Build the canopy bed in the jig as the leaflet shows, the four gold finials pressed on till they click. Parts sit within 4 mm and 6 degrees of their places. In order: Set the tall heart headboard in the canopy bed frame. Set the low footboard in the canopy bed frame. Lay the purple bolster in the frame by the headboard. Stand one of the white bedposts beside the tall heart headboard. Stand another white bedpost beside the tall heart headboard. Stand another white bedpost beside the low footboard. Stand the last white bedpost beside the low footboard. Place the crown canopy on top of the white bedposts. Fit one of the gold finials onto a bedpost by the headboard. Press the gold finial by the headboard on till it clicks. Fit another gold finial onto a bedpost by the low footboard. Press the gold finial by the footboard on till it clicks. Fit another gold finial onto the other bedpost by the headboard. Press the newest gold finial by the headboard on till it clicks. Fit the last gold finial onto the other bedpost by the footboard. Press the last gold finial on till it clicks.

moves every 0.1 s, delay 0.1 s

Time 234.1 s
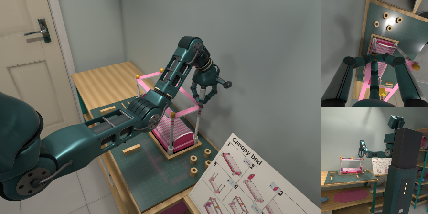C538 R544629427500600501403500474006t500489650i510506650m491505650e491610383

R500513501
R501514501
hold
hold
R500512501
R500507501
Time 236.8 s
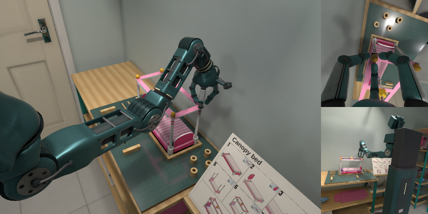C538 R544630427500600500403500474027t500478652i519511652m481511652e491611383

hold
hold
Rt500504500i496498500m504498500
hold
Rt500504500m504498500
Rt500504500i496498500m504497500
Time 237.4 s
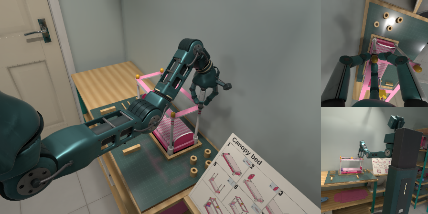C538 R544631427500600500403500474020t500481652i516509652m484509652e491611383

Rt500504500i496498500m504498500
Rt500501500i499500500m501499500
Rt500505498i493496496m508496496
Rt500511494i485492491m515491491
Rt500514493i482490489m518489489
hold
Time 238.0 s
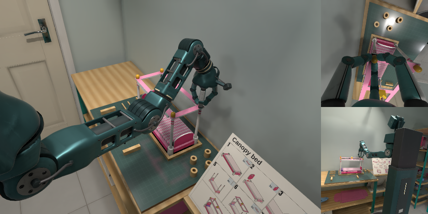C538 R544631427500600500403500474012t500485651i512507651m488507652e491611383

Rm518490489
hold
R500499500
R500498500
hold
hold
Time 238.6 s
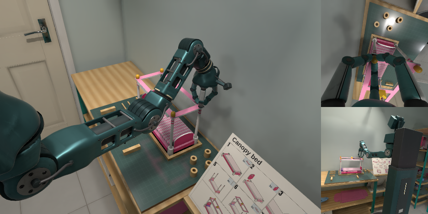C538 R544630428500600500403500474012t500486651i512507651m488507652e491611383

R500499500
hold
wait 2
R499503500
R499505500
R500503500
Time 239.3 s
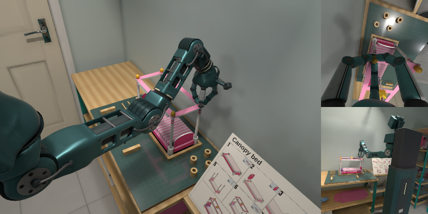C538 R544631428500600500403500474012t500486651i512507651m488507652e490611383

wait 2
Rt500506497i492495496m509495495
Rt500501500i499500500m501500500
Rt500499500i501500500m499500500
Rt500498500i501501500m499501500
Rt500498499i502501499m499501499
Rt500497500i502501500m498501500
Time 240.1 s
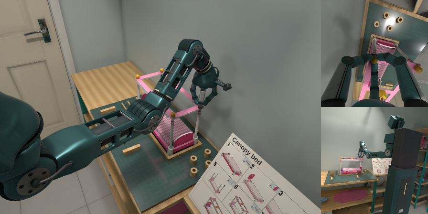C538 R544631428500600500403500474016t500484652i514508652m486508652e490612383

Rt500491500i509505500m491505500
Rt500492501
Ri507504501
Rt500497501
R500495500
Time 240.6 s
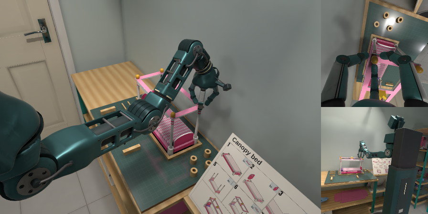C538 R544631428500600500403500474033t500475652i522512652m478513652e490612383

R500486500
R500480500
R500480499
R500485499
R500493500
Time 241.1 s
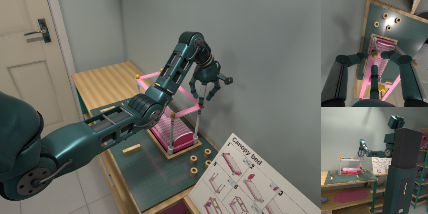C538 R544624427500600500403500474036t500474653i523513652m477513652e491606384

hold
hold
R500498500
R500493500e500493500
R500485500e500485500
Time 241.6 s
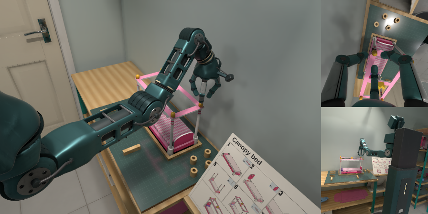C538 R544622428500600500403500474036t500474653i523513652m477513652e491604384

R500478500e500479500
R500476500e500477500
R500477500e500478500
R500481500e500481500
R500482500e500482500
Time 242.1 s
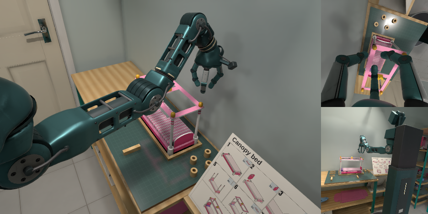C538 R544609428500600500403500474036t500474653i523513652m477513652e491591384

R500483500e499483499
R500481500e500481500
R500481500e500481500
R500482500e500482500
R500488500e499487499
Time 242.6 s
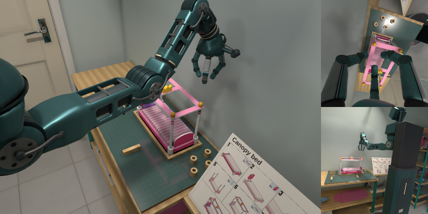C538 R544600428500600500403500474036t500474653i523513652m477513652e491583384

R500495500
hold
hold
hold
hold
R500499499
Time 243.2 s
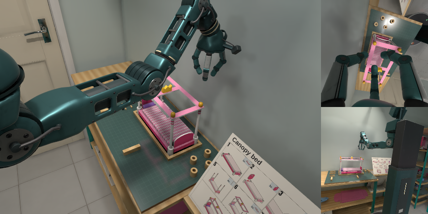C538 R544598428500600500403500474036t500474653i523513652m477513652e491580384

R500494499e500495500
R500486500e500486500
R500479500e500479500
R500474500e500475500
R500474500e500475501
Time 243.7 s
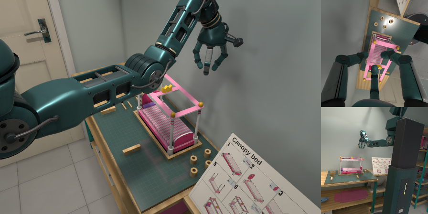C538 R544589427500600500403500474036t500474653i523513652m477513652e491571384

R500480500e500480500
R500483500e500483500
R500485500e500485500
R500491500e499491500
hold
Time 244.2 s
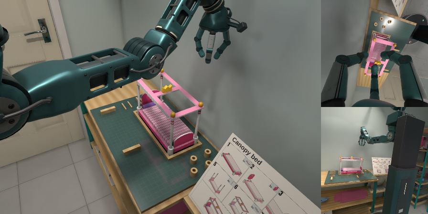C538 R544580427500600500403500474036t500474653i523513652m477513652e491562384

hold
hold
hold
hold
hold
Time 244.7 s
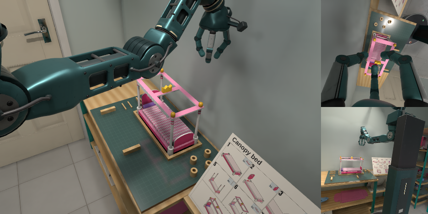C538 R544580428500600500403500474036t500474653i523513652m477513652e491562384

hold
hold
hold
hold
hold
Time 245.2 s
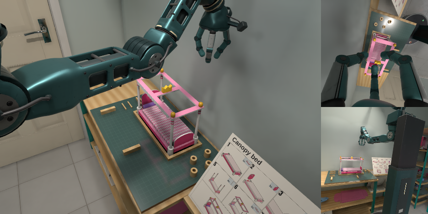C538 R544580428500600500403500474036t500474653i523513652m477513652e491562384

done
